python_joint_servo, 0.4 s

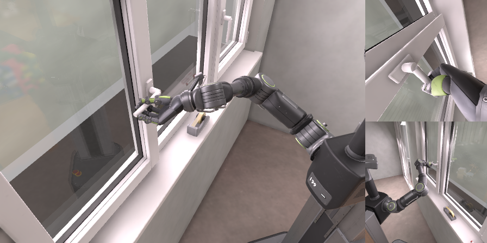R joints 130 50 76 83 57 64 62, 651 -285 445, 87 -37 31, 33 0 -94, 3, tips 18 50 111, 25 70 114, 6 68 116, -11 82 111, -29 68 99. Torso joints 845. Camera 711 352 952, -20 -70 -68, -96 28 1
arm.servo_j([2.275, 0.878, 1.332, 1.444, 1.000, 1.123, 1.086])
arm.gripper.move(0.003)
arm.move_thumb(0.018, 0.050, 0.111)
arm.move_index(0.025, 0.070, 0.114)
arm.move_middle(0.006, 0.068, 0.116)
arm.move_ring(-0.011, 0.082, 0.111)
arm.move_little(-0.029, 0.068, 0.099)
torso.move(0.845)

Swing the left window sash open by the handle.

arm.servo_j([2.333, 0.811, 1.328, 1.607, 0.979, 1.333, 1.245])
arm.gripper.move(0.000)
arm.move_thumb(0.023, 0.067, 0.102)
arm.move_index(0.025, 0.066, 0.114)
arm.move_middle(0.005, 0.046, 0.107)
arm.move_ring(-0.012, 0.073, 0.111)
arm.move_little(-0.027, 0.068, 0.099)
